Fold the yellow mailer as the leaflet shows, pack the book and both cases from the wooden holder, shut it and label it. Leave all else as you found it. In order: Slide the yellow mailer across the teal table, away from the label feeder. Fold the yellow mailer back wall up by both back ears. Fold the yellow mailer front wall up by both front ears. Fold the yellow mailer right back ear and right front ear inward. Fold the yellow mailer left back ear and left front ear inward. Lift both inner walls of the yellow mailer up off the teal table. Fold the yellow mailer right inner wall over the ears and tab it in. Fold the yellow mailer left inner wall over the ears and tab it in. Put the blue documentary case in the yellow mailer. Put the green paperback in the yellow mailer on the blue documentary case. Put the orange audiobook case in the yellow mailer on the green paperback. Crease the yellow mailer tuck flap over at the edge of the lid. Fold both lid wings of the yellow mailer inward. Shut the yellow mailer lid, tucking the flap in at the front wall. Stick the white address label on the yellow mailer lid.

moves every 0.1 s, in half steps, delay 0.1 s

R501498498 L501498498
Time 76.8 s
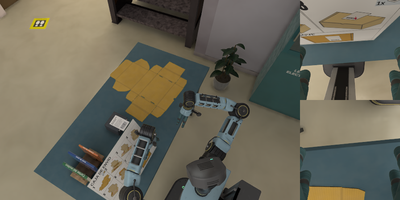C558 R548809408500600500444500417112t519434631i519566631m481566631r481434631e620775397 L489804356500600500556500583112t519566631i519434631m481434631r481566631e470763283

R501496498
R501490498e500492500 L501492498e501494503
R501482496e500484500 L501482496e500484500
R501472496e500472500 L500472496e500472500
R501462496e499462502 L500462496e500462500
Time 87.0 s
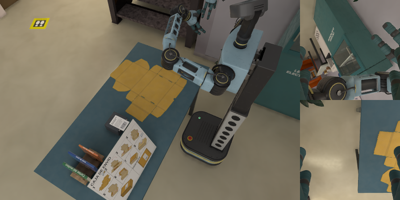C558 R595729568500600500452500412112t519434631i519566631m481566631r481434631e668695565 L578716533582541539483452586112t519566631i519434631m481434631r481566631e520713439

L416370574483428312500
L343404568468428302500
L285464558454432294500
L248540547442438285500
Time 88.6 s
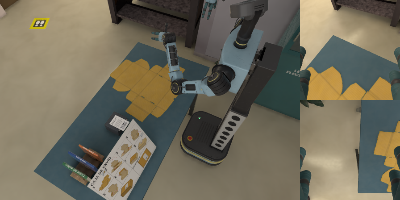C558 R595729568500600500452500412112t519434631i519566631m481566631r481434631e668695565 L511771537485573566598505517112t519566631i519434631m481434631r481566631e538765434

L415744332413412433500e481496477
L427702333424420452500e483498478
L444660344434432465500e486498481
L458622362446442474500e488496487
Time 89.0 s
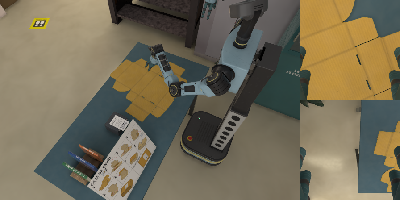C558 R594729568500600500452500412112t519434631i519566631m481566631r481434631e668696565 L499805514493596526582491556112t519566631i519434631m481434631r481566631e536765431

L470590387457454483500e489496489
L482560417470468488500
L490534449481480494500
L496516473
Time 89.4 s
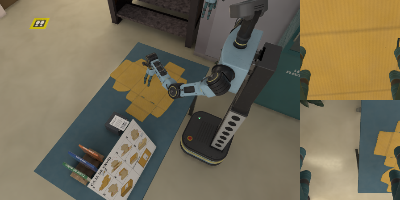C558 R595729568500600500452500412112t519434631i519566631m481566631r481434631e668696565 L495820495500600502564499577112t519566631i519434631m481434631r481566631e534765428

hold
hold
hold
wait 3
L501496496
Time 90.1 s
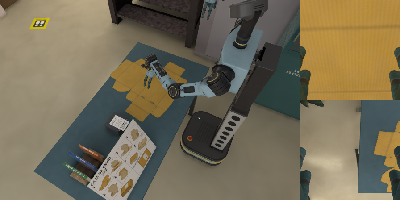C558 R595729568500600500452500412112t519434631i519566631m481566631r481434631e668696565 L494821494500600500562500578112t519566631i519434631m481434631r481566631e534765428

hold
hold
hold
L501512496
L501528496
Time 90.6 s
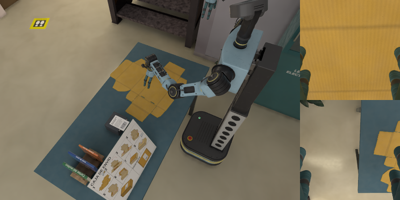C558 R595729568500600500452500412112t519434631i519566631m481566631r481434631e668696565 L494820494500600500563500578112t519566631i519434631m481434631r481566631e534765428

L501548496
L501558498
L499562497
L501560498
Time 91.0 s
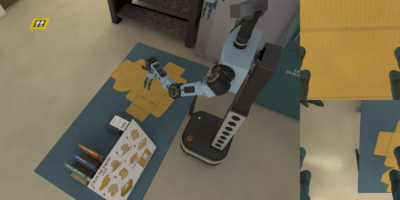C558 R595729568500600500452500412112t519434631i519566631m481566631r481434631e668696565 L494828494500600499562500578112t519566631i519434631m481434631r481566631e536765430

L501548498502500501500
L501534496
L501520498
L501514496
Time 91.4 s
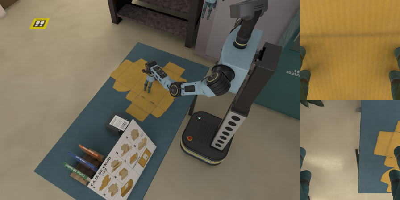C558 R595729568500600500452500412112t519434631i519566631m481566631r481434631e668696565 L494836494500600500563500578112t519566631i519434631m481434631r481566631e537765432

hold
hold
hold
R499508497500510500500t500506500i500494500m500494500r500506500e505490493 L530506490500498500500
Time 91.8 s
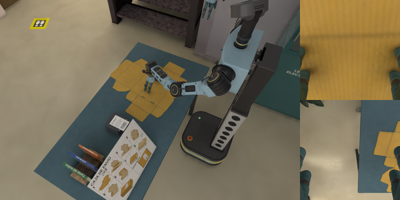C558 R595729568500600500452500412112t519434631i519566631m481566631r481434631e668695565 L494836494500600500563500578112t519566631i519433631m481433631r481566631e537765432

R501518498500520500500t500512500i500488500m500488500r500512500e510482487 L561506483500496500500
R501532498500532500500t500512500e512484486 L586506479500494500500
R503540499502542501500t500511500i500489500m500489500r500511500 L598506475501492498500
R503546499502548501500t500511500i500489500m500489500r500511500 L601506474499492497500i500501501m500502501
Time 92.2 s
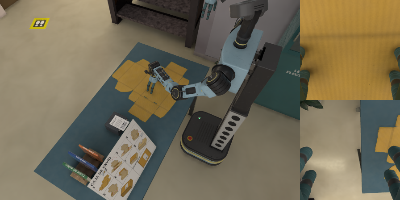C558 R595733568500600500442500418093t519446631i519555632m481555632r481445632e670693563 L503836492499600501561500579112t519566631i519433631m481433631r481566631e541772424

R504548501500550500500t500511500i500489500m500489500r500511500 L601506474499492497500e537538450
R502550501500550500500t500511500i500490500m500490500r500510500 L600506476499492497500i500502501
R502548501500550500500t500511500i500490500m500490500r500510500 L600506476501492498500
R502550501500550500500t500511500i500489500m500489500r500511500e505502498 L600508476499492497500
